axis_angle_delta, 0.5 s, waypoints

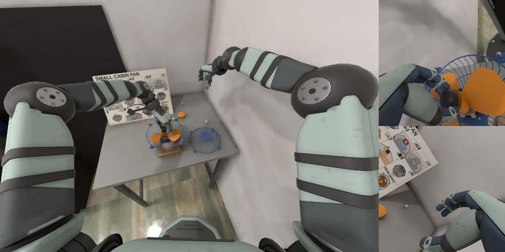R 700 -58 299, 19 9 -98, 84 49 21, 48, tips 13 8 105, 20 69 105, 5 69 105, -9 34 55. L 521 127 156, 0 0 -100, 48 87 0, 27, tips 11 -17 104, 20 -57 105, 5 -57 105, -8 -34 50. Base. Camera 135 2 620, 66 1 -75, 2 -100 0

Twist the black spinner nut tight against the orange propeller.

right position: -0.1 0.1 0.0; rotation: -0.87 -0.48 -0.09 0.1; gripper: 4.9; thumb: 0.0 -0.1 0.0; index: 0.0 0.0 0.0; middle: 0.0 0.0 0.0; ring: 0.0 0.0 0.0
left position: 0.0 0.2 0.1; rotation: -0.01 -0.01 1.00 67.1; gripper: 2.9; thumb: 0.1 -0.2 -0.1; index: 0.0 -0.2 0.0; middle: 0.0 -0.2 0.0; ring: 0.0 0.0 0.2
base: 0.0 0.0 0.0
